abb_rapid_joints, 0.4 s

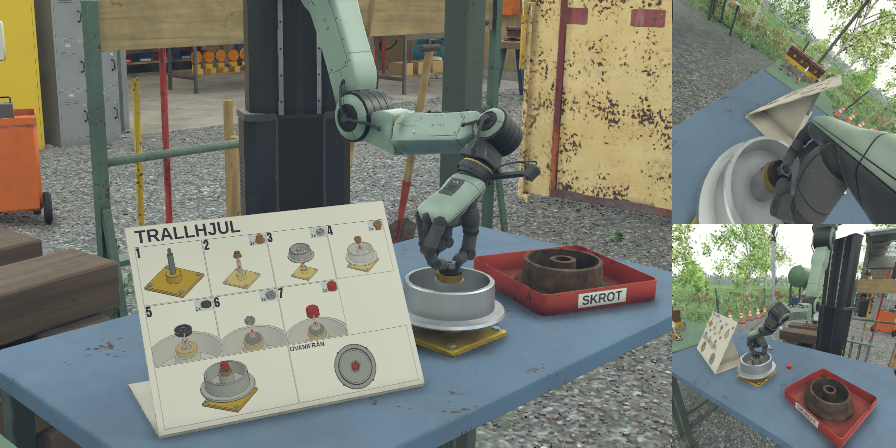R joints -26 16 81 -39 -100 91, 586 101 124, 2 -2 -100, 33 -94 3, 10, tips 20 35 129, 24 74 131, 8 54 76, -13 51 68. Torso joints 827. Base. Camera 2029 -529 614, -93 27 -25, 28 96 0
MoveAbsJ [-25.9,16.3,81.2,-39.0,-99.6,91.0], vmax, fine, tool0;
g_MoveTo 9.9;
Set_thumb [20.2,34.9,129.4];
Set_index [23.8,73.8,130.7];
Set_middle [8.0,54.1,75.9];
Set_ring [-13.4,51.4,68.1];
Set_torso [827.5];
Set_base [0.0,0.0,0.0];

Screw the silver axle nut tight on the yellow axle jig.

MoveAbsJ [-24.5,27.6,63.3,-33.8,-112.4,118.3], vmax, fine, tool0;
g_MoveTo 0.0;
Set_thumb [23.6,46.2,123.7];
Set_index [25.3,63.7,126.2];
Set_middle [8.0,54.1,75.8];
Set_ring [-13.4,51.5,68.1];
